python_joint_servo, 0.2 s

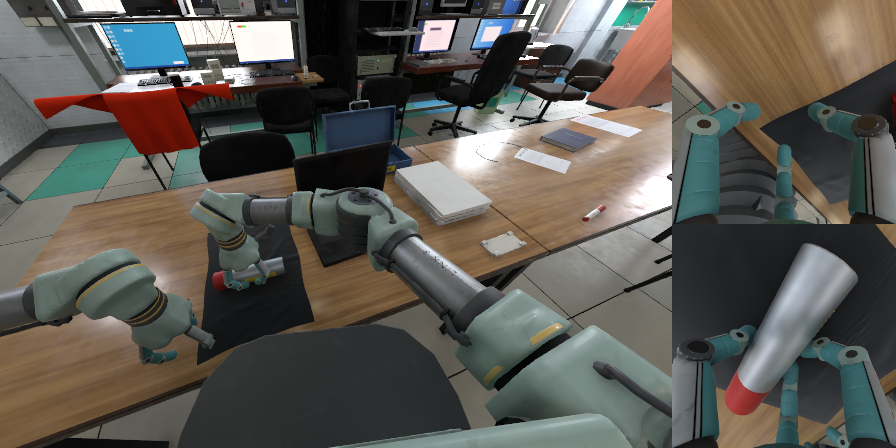R joints 81 -16 -92 65 -132 105 37, 453 186 774, 0 0 -100, -98 -20 0, 41, tips 0 -41 147, 15 18 143, -14 18 142. L joints 71 68 -84 143 -138 108 52, 301 288 787, 0 0 -100, 98 20 0, 59, tips 0 38 146, 33 -19 146, -33 -19 146. Torso joints 266. Base. Head -6 45. Camera 106 -5 1303, 70 -8 -71, -10 -99 0
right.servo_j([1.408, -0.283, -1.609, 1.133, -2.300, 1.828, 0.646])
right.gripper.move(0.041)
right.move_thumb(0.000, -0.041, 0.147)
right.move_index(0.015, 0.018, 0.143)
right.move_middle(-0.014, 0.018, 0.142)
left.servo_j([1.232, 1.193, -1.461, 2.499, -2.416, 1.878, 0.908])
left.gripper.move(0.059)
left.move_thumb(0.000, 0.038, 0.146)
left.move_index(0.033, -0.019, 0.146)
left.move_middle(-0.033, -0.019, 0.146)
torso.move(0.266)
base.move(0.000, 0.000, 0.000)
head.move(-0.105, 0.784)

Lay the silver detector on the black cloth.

right.servo_j([1.407, -0.284, -1.610, 1.133, -2.300, 1.828, 0.647])
right.gripper.move(0.045)
right.move_thumb(0.000, -0.044, 0.147)
right.move_index(0.017, 0.018, 0.143)
right.move_middle(-0.017, 0.018, 0.142)
left.gripper.move(0.060)
left.move_thumb(0.000, 0.038, 0.147)
left.move_index(0.033, -0.019, 0.147)
left.move_middle(-0.033, -0.019, 0.147)
